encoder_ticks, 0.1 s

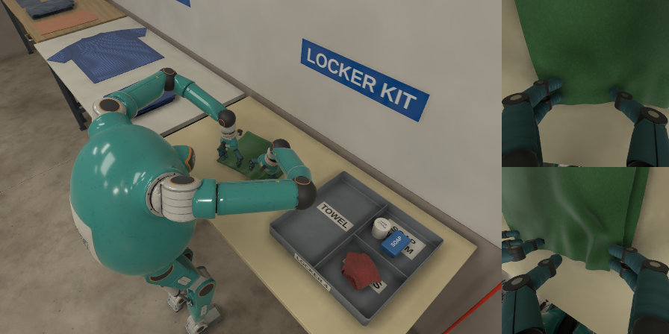R joints 78 52 -81 97 -80 54 -47, 441 -66 838, -8 43 -90, 18 -88 -44, 67, tips 0 -43 145, 12 41 146, -12 41 146. L joints 85 46 -88 103 -99 72 -4, 420 97 822, 0 -1 -100, 16 -99 1, 67, tips 0 43 146, 12 -41 146, -12 -41 147. Torso joints 477. Base. Camera -166 -784 1856, 43 55 -72, 76 -64 -3
2941,2639,1125,3152,1135,2668,1514,67,0,-43,145,12,41,146,-12,41,146,3018,2567,1049,3223,921,2863,2002,67,0,43,146,12,-41,146,-12,-41,147,477,0,0,2048

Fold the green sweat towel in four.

2940,2638,1126,3151,1136,2667,1512,71,0,-43,145,12,45,146,-12,44,147,3013,2587,1048,3231,920,2858,1979,68,0,42,145,12,-43,146,-12,-42,147,477,0,0,2048
